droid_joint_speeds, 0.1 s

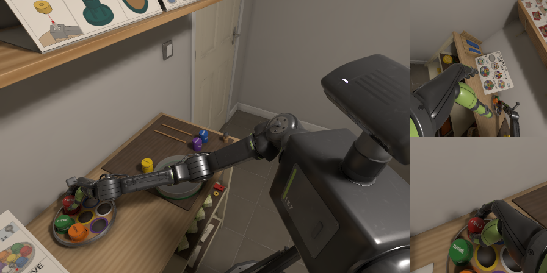R joints 47 17 -27 58 -13 -63 115, 728 -330 67, 68 12 -72, 18 -98 0, 40, tips 15 19 124, 24 74 125, 7 74 125, -10 43 56, -22 42 51. L joints -1 28 45 134 79 -79 81, 392 306 299, 45 -89 -9, -84 -45 30, 96, tips 15 12 123, 21 -106 124, 4 -106 125, -13 -107 122, -28 -104 102. Torso joints 473. Base. Camera 404 241 795, -19 -74 -64, -98 21 4

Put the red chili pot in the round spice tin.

[0.24, -0.11, -0.04, -0.39, 0.10, -0.09, -0.24, 0.74, 0.000, 0.000, 0.000, 0.000, 0.000, 0.000, 0.000, 0.000, 0.000, 0.000, 0.000, 0.000, 0.000, 0.000, 0.000, 0.00, 0.00, 0.00, 0.00, 0.00, 0.00, 0.00, 0.00, 0.000, 0.000, 0.000, 0.000, 0.000, 0.000, 0.000, 0.000, 0.000, 0.000, 0.000, 0.000, 0.000, 0.000, 0.000, 0.000, 0.000, 0.000, 0.00]
